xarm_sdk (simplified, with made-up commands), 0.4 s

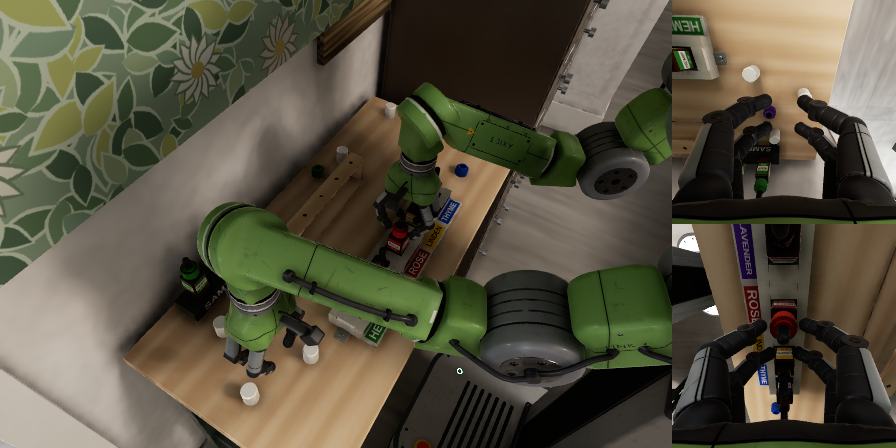R 379 -29 87, 0 0 -100, 100 3 0, 35, tips 18 -26 147, 18 25 147, -18 18 144, -18 -18 145. L 425 329 139, 0 0 -100, -1 100 0, 28, tips 18 22 147, 18 -22 147, -18 -22 147, -18 22 147. Base. Camera 208 511 763, 32 -53 -78, -84 -54 2
right.set_servo_cartesian([379.4, -28.8, 87.0, -179.8, -0.1, 91.7])
right.set_gripper_position(237)
right.move_thumb(18.1, -26.1, 147.0)
right.move_index(18.4, 25.0, 146.8)
right.move_middle(-18.4, 17.5, 144.4)
right.move_ring(-18.4, -17.8, 144.6)
left.set_servo_cartesian([425.1, 328.6, 139.0, -179.9, 0.1, -179.3])
left.set_gripper_position(185)
left.move_thumb(18.4, 22.0, 146.7)
left.move_index(18.4, -21.5, 146.8)
left.move_middle(-18.4, -21.8, 146.7)
left.move_ring(-18.4, 21.5, 146.8)
base.move(0.0, 0.0, 0.0)

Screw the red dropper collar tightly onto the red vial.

right.set_servo_cartesian([391.2, -24.0, 86.7, -179.6, -0.1, 132.4])
right.set_gripper_position(255)
right.move_thumb(18.1, -27.2, 146.9)
right.move_index(18.4, 26.6, 146.8)
right.move_middle(-18.4, 26.8, 146.7)
right.move_ring(-18.4, -25.8, 146.2)
left.set_servo_cartesian([425.1, 328.5, 139.0, -179.9, 0.1, -179.3])
left.move_thumb(18.5, 22.0, 146.7)
left.move_index(18.4, -21.7, 146.7)
left.move_middle(-18.4, -22.0, 146.7)
left.move_ring(-18.4, 21.4, 146.8)
